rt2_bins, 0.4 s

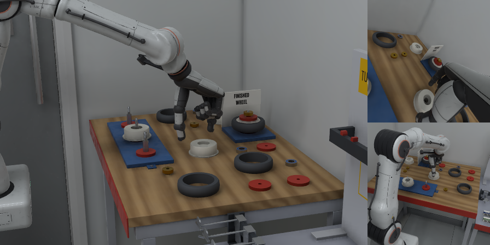R 660 -41 67, -2 0 -100, 90 44 -2, 59, tips 21 11 177, 21 122 178, 9 62 105, -14 58 92, -31 57 82. Base. Camera 219 -1579 590, 24 92 -30, 97 -26 -2

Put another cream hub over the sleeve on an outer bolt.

0 138 119 125 130 128 126 145 128 128 128 128 128 128 128 128 128 128 127 129 128 127 129 128 128 128
